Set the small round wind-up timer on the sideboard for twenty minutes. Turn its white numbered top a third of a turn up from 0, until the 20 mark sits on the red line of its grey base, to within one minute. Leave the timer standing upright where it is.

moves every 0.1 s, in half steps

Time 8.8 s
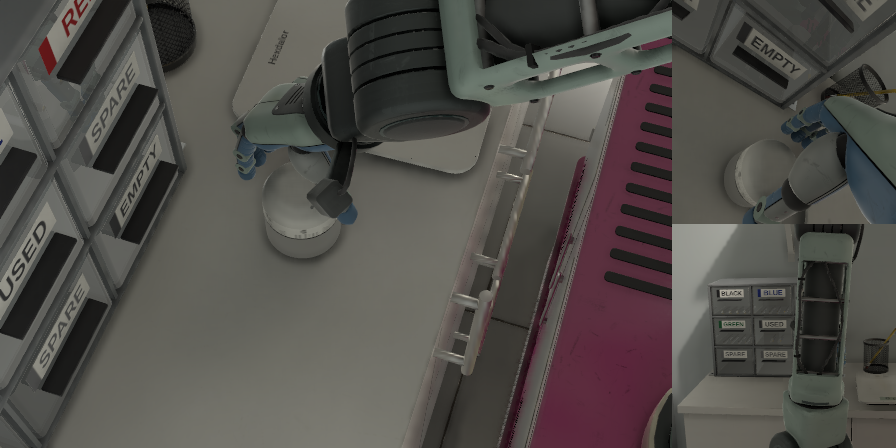C559 R490668354508600495418509556078t512493604i518584605m503584605r489583602l477581589e597564325

R517430497t501496499i500505499m500505500r500507500l500505498e561506511
R534424489l500505498
R553428482l500504498
R564440477
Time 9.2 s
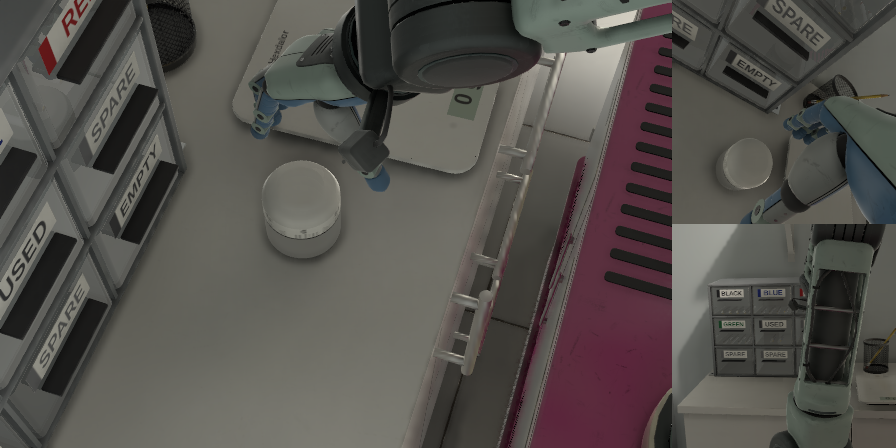C559 R496652351507600495418509556081t513490603i518589604m503589605r489590602l476587586e614567328

R560454479
R547466483500502500500
R526480492
R508492499500500500500
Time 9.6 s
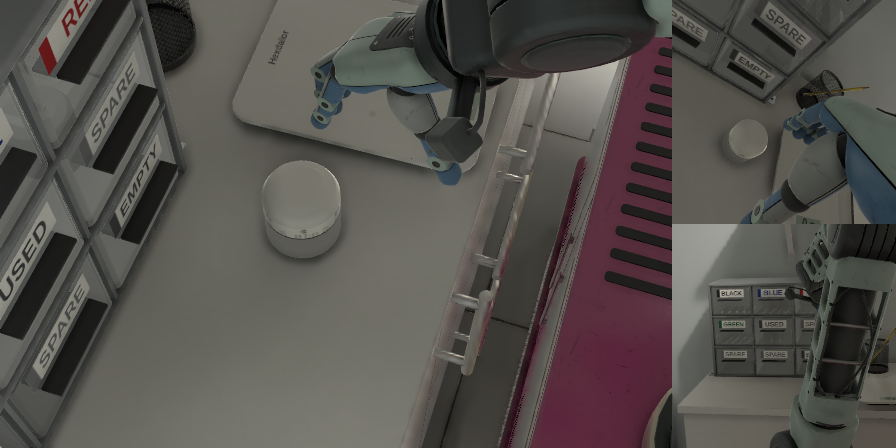C559 R506645348507600495418509557081t513490603i518589604m503589605r489590602l476588586e628571330

hold
hold
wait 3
R500500502
hold
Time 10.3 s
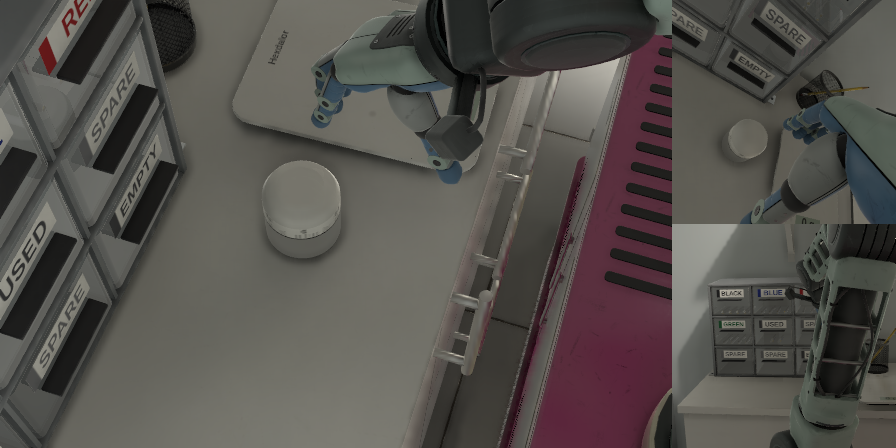C559 R506645348507600495418509556081t513490603i518589604m503589605r489590602l476588586e627571331

hold
hold
hold
hold
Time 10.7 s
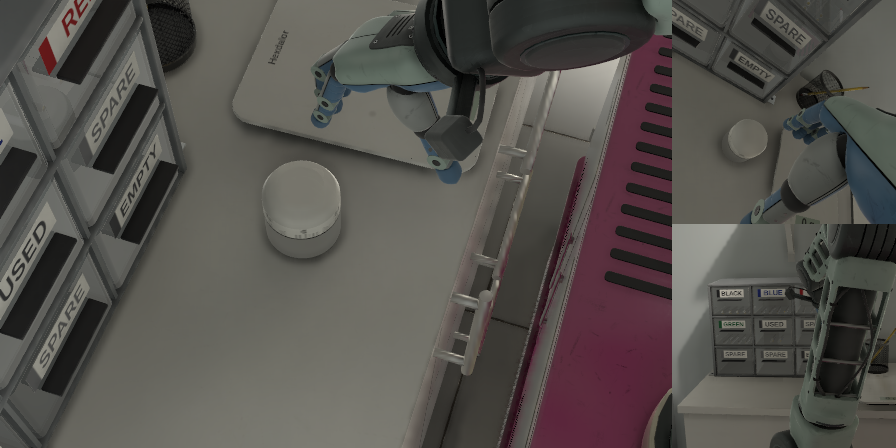C559 R506645348507600495418509556081t513490603i518589604m503589605r489590602l476588586e627571331

hold
hold
hold
hold
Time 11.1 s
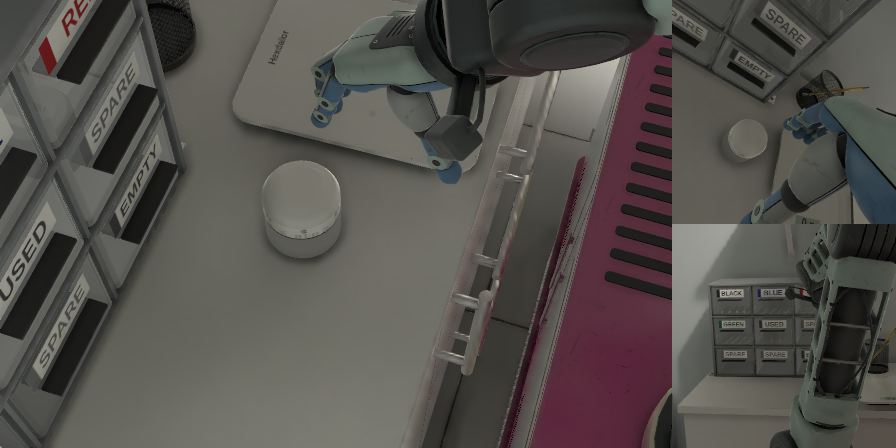C559 R506645348507600495418509556081t513490603i518589604m503589605r489590602l476588586e627571331

hold
hold
hold
hold
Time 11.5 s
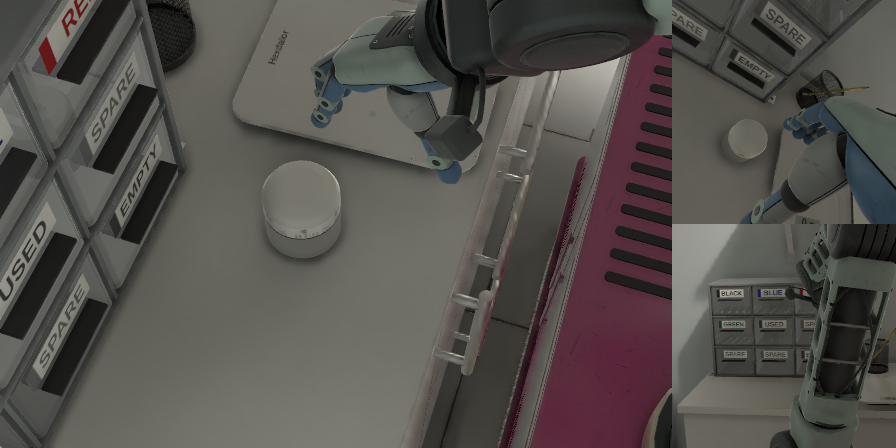C559 R506645348507600495418509556081t513490603i518589604m503589605r489590602l476588586e627571331

hold
hold
hold
hold
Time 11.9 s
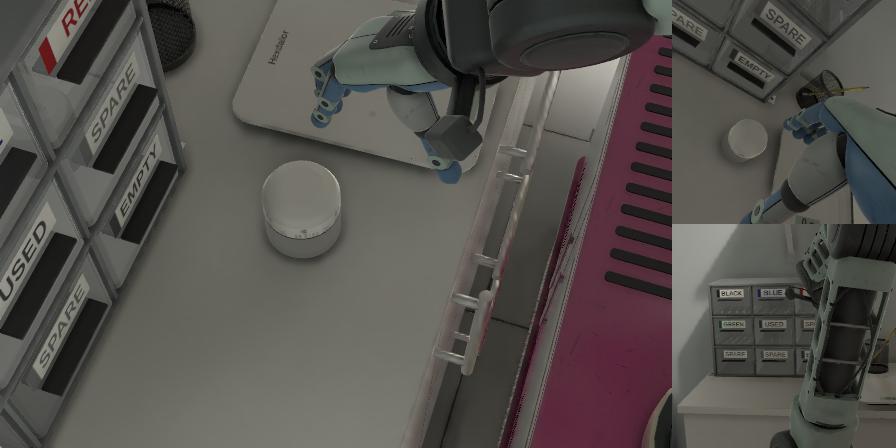C559 R506645348507600495418509556081t513490603i518589604m503589605r489590602l476588586e627571331

done
